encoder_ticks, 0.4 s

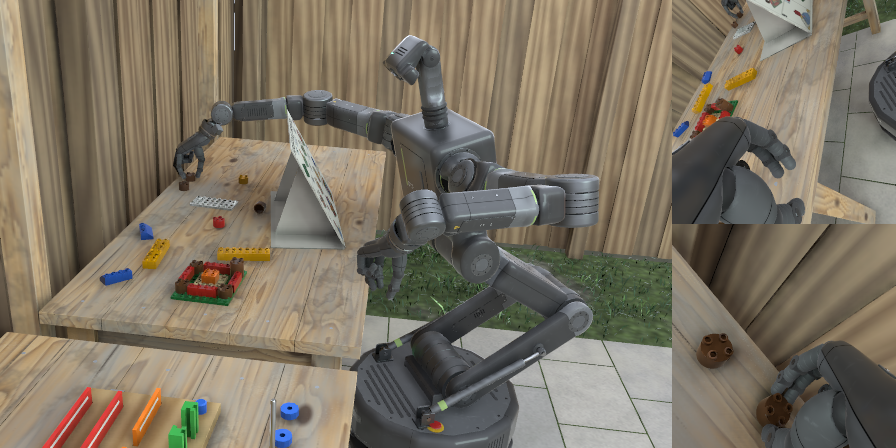R joints 111 62 -104 54 100 -47 -5, 659 -563 21, -1 0 -100, 100 -9 -1, 27, tips 15 23 125, 24 66 126, 6 64 126, -10 40 66, -22 39 60. L joints 42 106 -27 101 140 -76 -77, 387 437 107, 0 0 -100, -26 96 0, 28, tips 15 -25 124, 24 -68 125, 6 -68 125, -10 -40 66, -21 -39 60. Torso joints 117. Base. Camera 866 1520 724, -30 -87 -38, -95 30 6
3313,2753,865,2661,3188,1509,1996,27,15,23,125,24,66,126,6,64,126,-10,40,66,-22,39,60,2522,3250,1736,3197,3636,1184,1174,28,15,-25,124,24,-68,125,6,-68,125,-10,-40,66,-21,-39,60,117,0,0,2048

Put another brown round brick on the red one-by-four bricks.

3334,2756,870,2667,3177,1485,2002,9,18,49,117,22,55,122,6,53,121,-10,40,63,-21,40,58,2523,3250,1735,3198,3636,1185,1173,28,15,-25,124,24,-68,125,6,-68,125,-10,-40,66,-21,-39,60,117,0,0,2048
